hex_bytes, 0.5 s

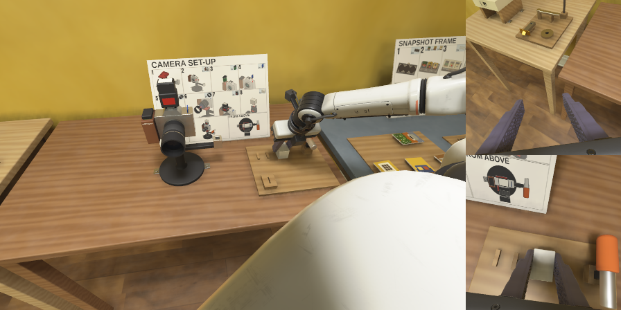R 169 518 581, -8 89 45, 98 0 18, 35. L -572 363 34, -47 74 48, 72 0 70, 69. Base. Head -44 44. Camera 555, 0 69 72, 100 0 0

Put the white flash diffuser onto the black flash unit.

9DD6B647496280754BC53800800800800800800768800800800800800
